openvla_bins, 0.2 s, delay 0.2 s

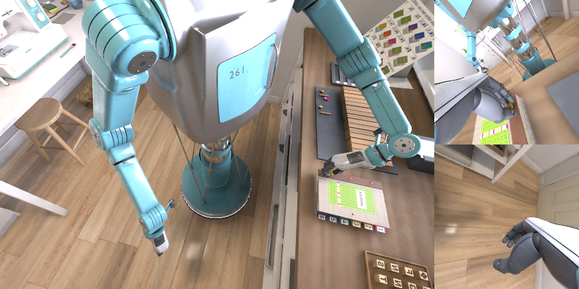R -239 361 774, -49 26 83, 40 92 -5, 40, tips 15 19 125, 21 74 125, 4 75 126. L 410 99 718, 0 56 83, 100 -1 0, 10, tips 16 -34 125, 24 -58 125, 6 -60 125. Base. Camera 1464, 0 -55 -84

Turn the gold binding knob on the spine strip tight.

128 128 128 128 128 128 108 128 128 128 128 128 128 128 128 128 128 128 128 128 140 147 21 129 137 130 129 123 129 128 124 129 128 128 128
